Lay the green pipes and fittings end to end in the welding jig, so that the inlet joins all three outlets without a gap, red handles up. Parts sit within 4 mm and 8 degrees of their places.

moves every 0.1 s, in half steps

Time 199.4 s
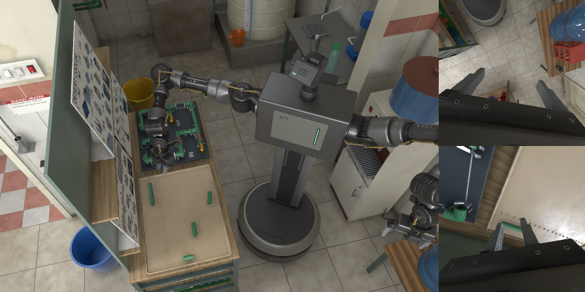C554 R423859472487598483581500441036e433764541 L651787356500600500592500462110e692703402

R556500412501466498500
R556500412500468497500
R557500410498468499500
R554498411500468500500e482510410
R556498412500466500500e487504403
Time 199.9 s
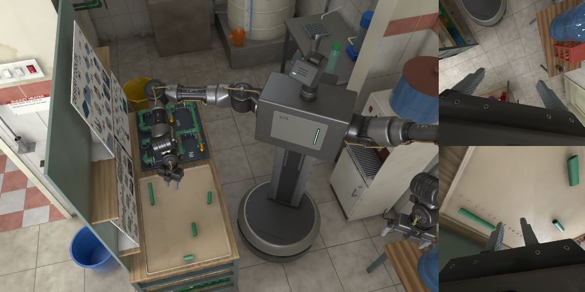C554 R437859448494598480595500468036e427768519 L651787356500600500592500462110e692703402

R554498411500466500500e491504404
R556500412500468500500
R556500412500468500500
R554504413500468500500
R556512412500468500500
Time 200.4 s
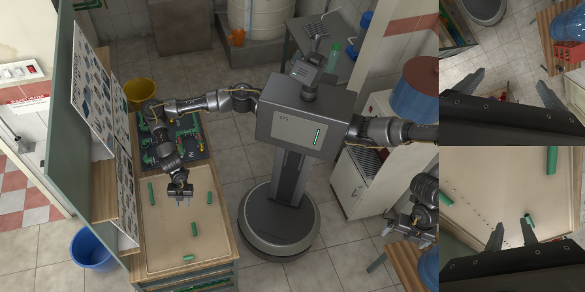C554 R452859424500598480600500499036e427770493 L651787356500600500592500462110e692703402

R553524415500468500500
R549538424498472499500
R539546437498476499500
R528546456499484502500
R517538473499490502500
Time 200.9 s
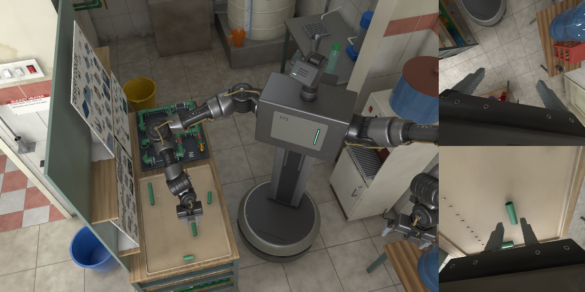C554 R462870407504598480598500520036e433777472 L651787356500600500592500462110e692703402

R508526489e509508482
R502514497e503500492
Re500500500
hold
hold
hold
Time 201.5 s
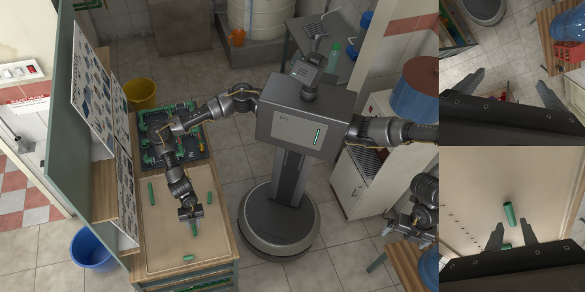C554 R463873406504598480598500521036e434779469 L651787356500600500592500462110e692703402

R497510500
R497522500
R497530500
R500532500
R500528500
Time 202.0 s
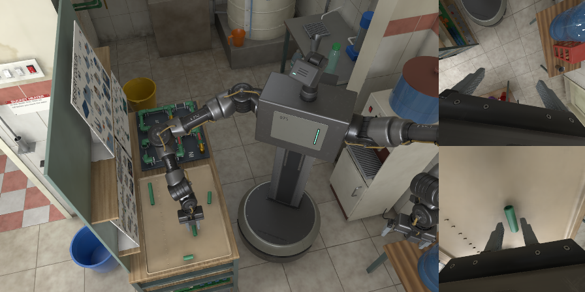C554 R462878406504598480598500521036e435782469 L651787356500600500592500462110e692703402

R502520501
R501512498
R500508500
hold
hold
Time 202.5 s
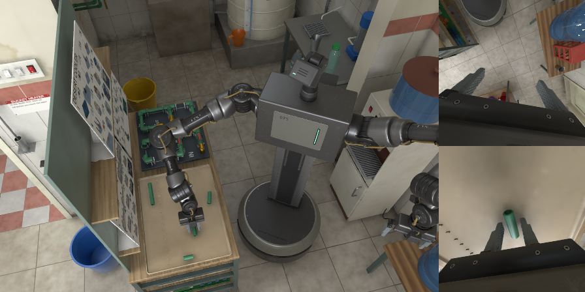C554 R462882406504598480598500521036e435784469 L651787356500600500592500462110e692703402

R500500500500500500474
hold
hold
hold
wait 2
R500496500
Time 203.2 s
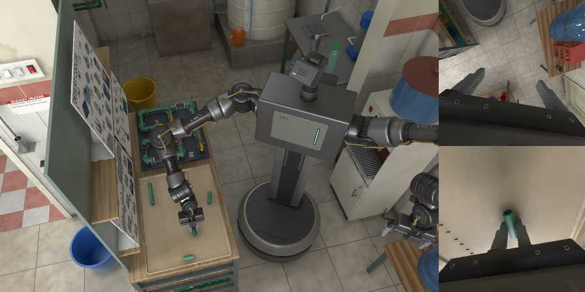C554 R462882406504598480598500521019e435784468 L651787356500600500592500462110e692703402

R500486500
R499472502
R498450506
R494428511
R484420525499500502500
